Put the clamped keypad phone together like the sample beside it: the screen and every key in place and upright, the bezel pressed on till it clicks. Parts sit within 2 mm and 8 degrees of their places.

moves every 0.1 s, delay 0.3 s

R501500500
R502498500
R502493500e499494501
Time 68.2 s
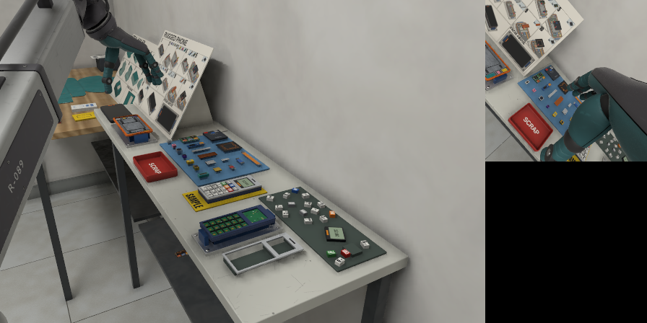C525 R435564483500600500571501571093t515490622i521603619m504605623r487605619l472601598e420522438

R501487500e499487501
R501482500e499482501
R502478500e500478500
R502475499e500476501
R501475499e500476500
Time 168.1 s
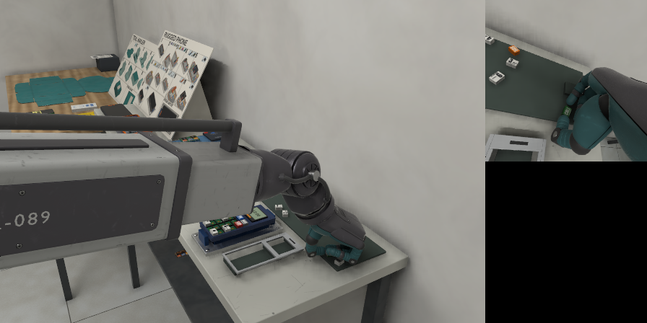C525 R541621399491599514598507516006t518530604i518565605m506536587r491531578l482532570e500563368

Ri501496500
Ri501496499
Rt500502500i500498499
Rt500501498i500496498m500500499
Rt501508495i502490494m500499496r500499496l501499498
Rt502515490i503484489m500498496l501499496
Rt501513492i502487492m500498496r500499496l502499496
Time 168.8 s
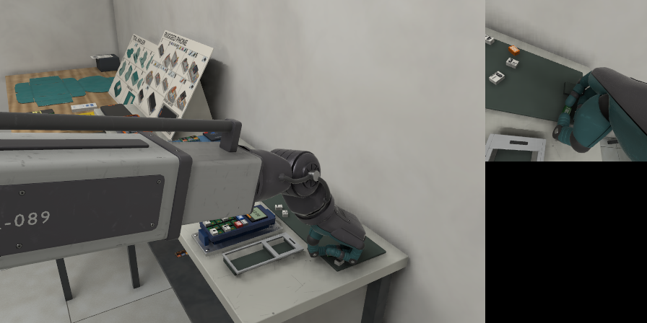C525 R541621399491599514598507516000t518534604i519561604m506536587r491531578l482532570e500563368

Rt501513493i501489494m500498496r500499496l502500496
R500499500t500511494i500491496m500498496r500499496l502500496
R500496500t500508495i499493497m500499496r500499496l501499496
R497488502500504500500t500506495i498496498m501499496r500499496l501499496
R491478505499511500500t500504496i500498500m501499496r500499496l500499496
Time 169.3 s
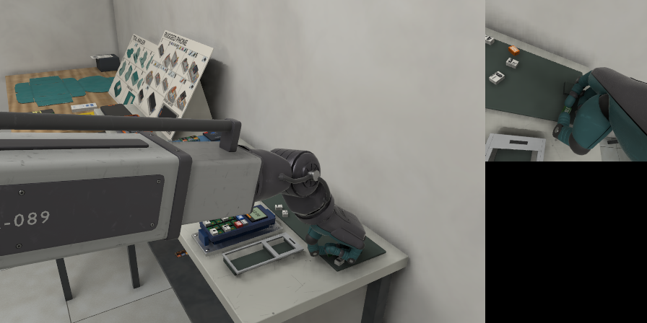C525 R541620399491599514598507516000t518535604i521558603m506534582r492530574l483531565e500563368

R482477509498517500500t500503496i500499500m500499496r500499496
R473482513497522501500t500502497i500500501m500500497l500501500
R467487516497526502500t500501497m500501500r500501498l500501503
R465491517497527502500t500500498m500501503r500501501l500501505
R465494517497527502500m500501505r500501503l500500505
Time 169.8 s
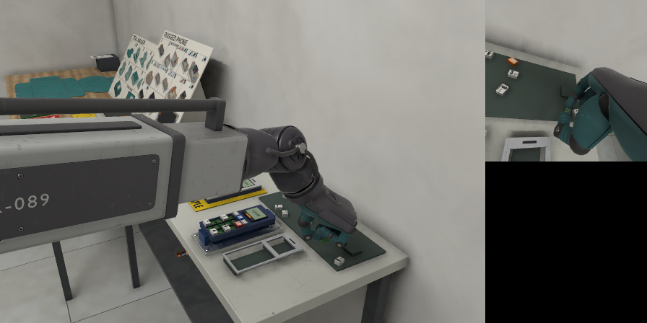C525 R536613401493599514600507501000t518535605i519558603m507532576r492528569l484530559e494556373

R465497517497527502500m499501505r500501503l500500505
R464499517497527503500r500501502
R464500517497527504500t499502499i500497499
R465501517498527504500m500500499r500500498l500501500
R465503517498527504500t500503498r500500497
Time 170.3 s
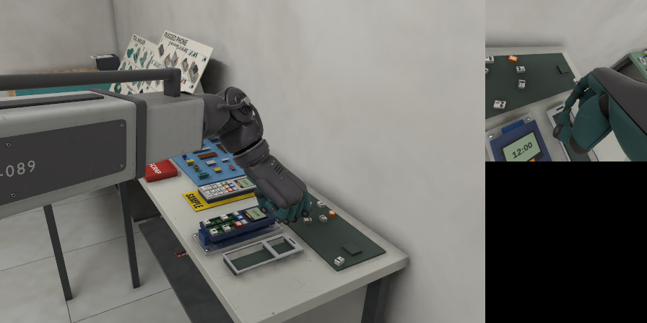C525 R517608409497599512587508452000t518535604i519560605m507533579r492529572l483531563e479552393

R470505515498523504500t500502498m500500498
R480508511499517504500t500501498i500498499
R489507505500511503500t500501499i500499499m500500501r499500500l501500502
R496503502500505502500t500500499m500501503r499500501
Rr500500502l500500503
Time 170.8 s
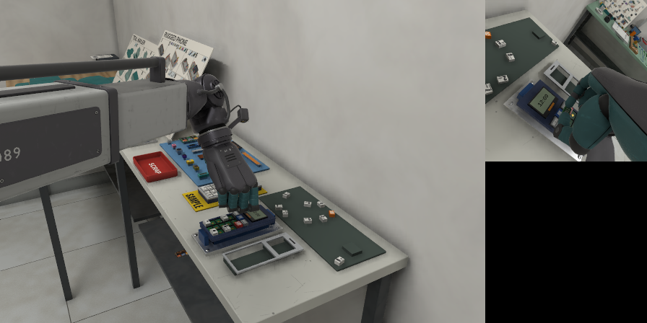C525 R497609418497600509554509416000t518535604i519559605m506534579r492530571l483532564e470552413

Rt500501498r500500501
Rt500503498i501497499r500500499l501500501
R501501500501499498500t500504498i501496498m500499497r500499496l501500498
R501501500503499493500t500504498i501495498m500499496l501500496
R500501499505498490500m500499496r500499496l501500496
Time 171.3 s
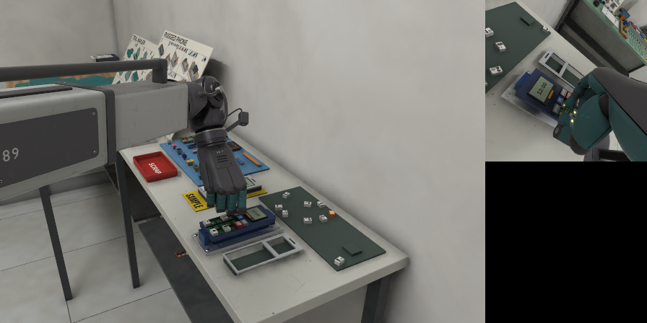C525 R494611419496599509544510411000t518534604i519560604m506534581r492530573l482531566e470554416

R500501499505498489500i500497499m500499496r500499496l501500497
R500501499504498489500t500503498i500498499l501500499
R500501499505498489500t500502498i500499500m500500499r500500499l501500501
R501501499505499489500t500501498m500501503r500501501l500500503
R501501499505499489500m500501504r500501503l500500504
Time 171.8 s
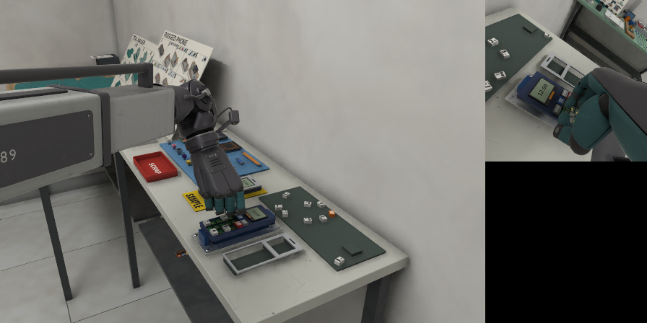C525 R495611420508598516548510413000t518535605i519559604m507533577r492529569l483531561e464555412

R500503500504498492500m500501505r499501503l500501505
R500504500501499496500t499500499m500501504r499501503l500501504
R501504500m500501504r499500502l500501504
R501504499r500500502
R501503499t500502499
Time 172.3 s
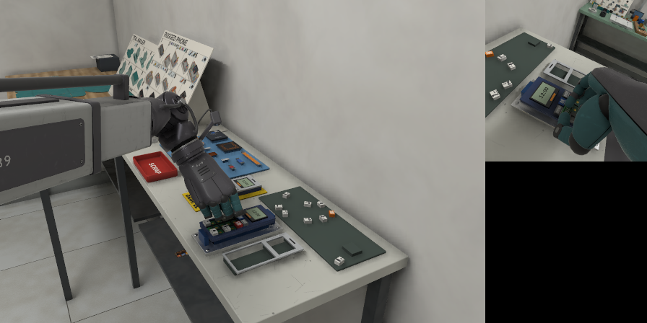C525 R495612420526593524552507415000t518535604i519560605m507534579r492530572l483531564e455559407

R500502500i500497499m500500499r500500498l501500500
Rt500503498l501500499
R500501500t500502499m500499498r500499496
Rt500501499i500498499r500499498
Rr500500499
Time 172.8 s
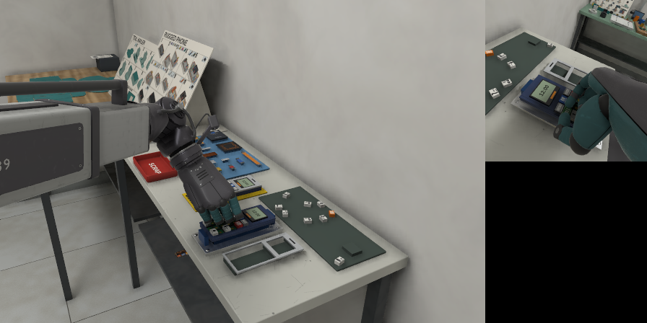C525 R495614420528593524552506415000t517535604i519559605m507535582r492530575l482532567e455561407

Rm500501501l500500501
Ri500499500m500500501
Rt500500501i500500501m500500501l501500500
Rt500499500m500500499l501500500
Ri500501500m500500499
